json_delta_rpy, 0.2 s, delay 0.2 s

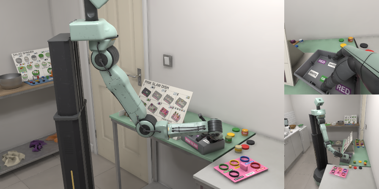R 589 90 38, -47 49 -74, 78 62 -9, 67, tips 21 0 151, 20 120 150, 8 52 90, -13 49 79. Base. Camera 312 -1555 891, -3 94 -33, 100 2 -4

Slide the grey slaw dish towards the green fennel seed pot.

{"arm": {"position": {"x": -4.2, "y": -1.7, "z": -0.1}, "rotation": {"roll": -0.1, "pitch": -0.2, "yaw": 3.7}, "grip": 1.00}}
